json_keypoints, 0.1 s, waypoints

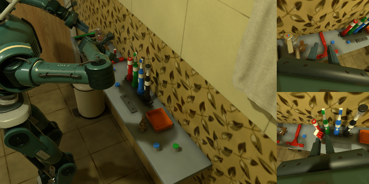R 469 -105 243, 68 22 -70, 30 -95 -2, 15. L 460 264 225, 67 -36 -65, -47 -88 0, 29. Camera 48 -1097 1003, 36 65 -67, 88 -48 0
{"right": {"points": [387.9, -132.1, 327.1, 464.2, -88.9, 243.4, 474.5, -121.9, 242.8]}, "left": {"points": [379.7, 307.2, 302.1, 448.9, 242.3, 224.7, 471.9, 285.3, 224.6]}}

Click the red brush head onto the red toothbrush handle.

{"right": {"points": [386.7, -90.3, 335.9, 471.9, -79.3, 251.5, 471.9, -99.3, 251.3]}, "left": {"points": [379.5, 307.3, 301.9, 448.8, 242.3, 224.6, 471.8, 285.3, 224.5]}}
